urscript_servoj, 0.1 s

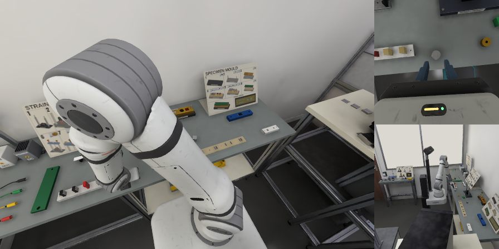R joints -57 23 140 -75 20 -50, 329 282 82, 39 -1 -92, -1 -100 0, 38. Torso joints 554. Base. Camera -3 124 734, 63 -22 -75, -33 -94 0
servoj([-0.9994, 0.3962, 2.4374, -1.3137, 0.3500, -0.8688])
rq_move(166)
set_torso([0.554])
set_base([0.000, 0.000, 0.0000])

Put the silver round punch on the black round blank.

servoj([-0.9804, 0.4243, 2.4240, -1.3688, 0.3413, -0.8304])
rq_move(140)
set_base([0.000, 0.000, -0.0003])
